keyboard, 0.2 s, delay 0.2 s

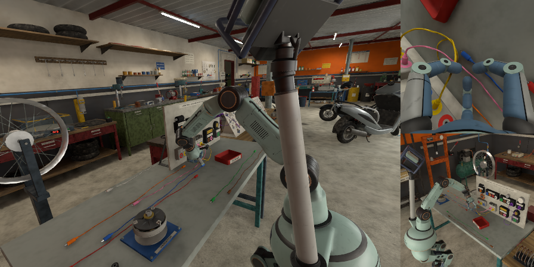R -27 483 1045, 32 80 51, -44 60 -67, 21, tips 0 -19 133, 16 9 132, -16 9 132. Base. Camera 1333, -1 28 96, 100 5 0

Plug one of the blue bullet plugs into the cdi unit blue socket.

> d6 f14 w10 q1
